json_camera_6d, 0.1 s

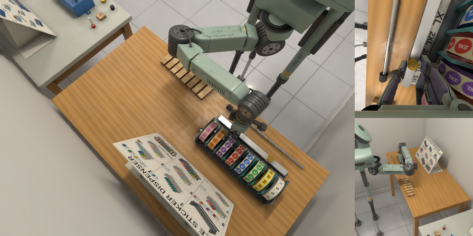R 238 44 885, 3 34 94, -45 84 -29, 33. Base. Camera 904, -3 -34 -94
{"arm": {"position": [0.238, 0.044, 0.885], "rotation": [0.890, 0.418, -0.181, -0.455, 0.843, -0.287], "gripper": 0.033}, "base": [0.000, 0.000, 0.000]}

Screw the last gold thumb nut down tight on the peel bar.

{"arm": {"position": [0.238, 0.044, 0.886], "rotation": [0.999, 0.001, -0.034, -0.012, 0.941, -0.338], "gripper": 0.033}, "base": [0.000, 0.000, 0.000]}
